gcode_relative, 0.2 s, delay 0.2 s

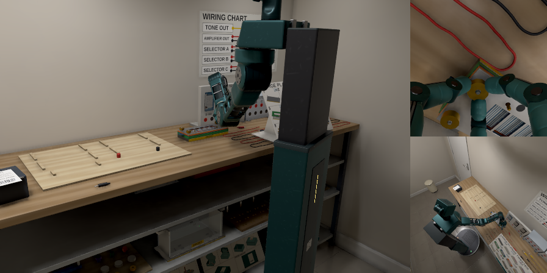R 451 -398 55, 0 0 -100, 15 99 0, 18, tips 0 -19 151, 15 9 150, -14 8 150. Base. Camera -476 1026 503, 57 -77 -29, -80 -60 2

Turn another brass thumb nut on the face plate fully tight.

G91 G1 X-0.5 Y0.1 Z0.1 A0.0 B0.2 C-11.4 S2.4
M100 (thumb) 0.0 1.3 -0.9
M100 (index) -2.5 -1.3 -3.0
M100 (middle) 2.4 -1.7 -2.8
